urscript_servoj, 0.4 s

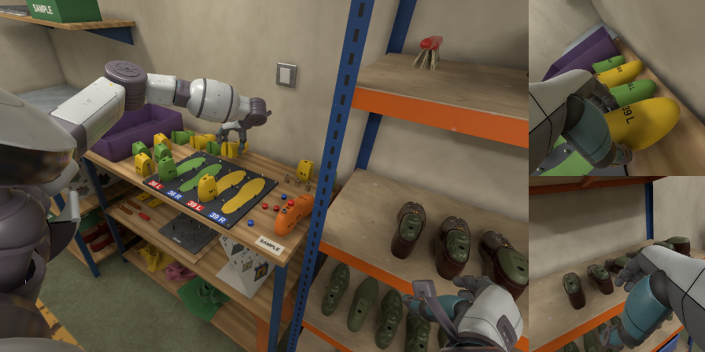R joints 72 79 -36 131 -132 48 -86, 690 -280 1082, 39 58 -72, 91 -38 19, 79, tips 21 8 153, 30 108 155, 6 108 154. L joints 138 55 -125 77 72 -102 132, 751 639 926, -4 11 -99, 40 -91 -12, 66, tips 22 -16 154, 30 -102 155, 6 -103 154. Torso joints 392. Base. Camera 268 -335 1514, 47 68 -57, 84 -54 4
servoj([1.2531, 1.3873, -0.6225, 2.2911, -2.2990, 0.8450, -1.5010]) # right
rq_move(85) # right
set_thumb([0.021, 0.008, 0.153]) # right
set_index([0.030, 0.108, 0.155]) # right
set_middle([0.006, 0.108, 0.154]) # right
servoj([2.4014, 0.9605, -2.1851, 1.3406, 1.2608, -1.7743, 2.3099]) # left
rq_move(114) # left
set_thumb([0.022, -0.016, 0.154]) # left
set_index([0.030, -0.102, 0.155]) # left
set_middle([0.006, -0.103, 0.154]) # left
set_torso([0.392])
set_base([0.000, 0.000, 0.0000])

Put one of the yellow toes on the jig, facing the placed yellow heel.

servoj([1.2531, 1.3901, -0.6217, 2.2914, -2.2974, 0.8435, -1.5006]) # right
rq_move(84) # right
set_thumb([0.022, 0.008, 0.153]) # right
servoj([2.4686, 1.0185, -2.1714, 1.6388, 1.3017, -1.9014, 2.5097]) # left
rq_move(146) # left
set_thumb([0.027, -0.071, 0.136]) # left
set_index([0.029, -0.062, 0.146]) # left
set_middle([0.007, -0.081, 0.149]) # left
set_base([0.000, 0.000, 0.0001])
